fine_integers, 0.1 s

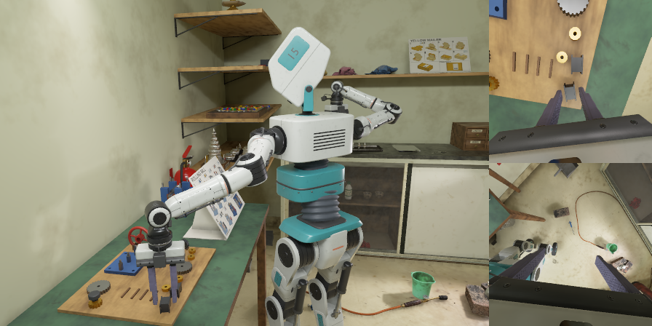R 300 -399 339, 0 0 -100, 0 -100 0, 128. L -174 727 48, 0 0 -100, -40 -92 0, 42. Base. Camera -1046 962 659, 84 -49 -24, -51 -86 -2
30026,-39944,33903,-31401,-6,6,12800,-17365,72731,4766,-30748,6387,-23,4246,0,0,0

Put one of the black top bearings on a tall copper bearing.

30028,-39967,33889,-31401,-4,5,12800,-17293,72801,4426,-30731,6395,-11,4246,-18,-3,1
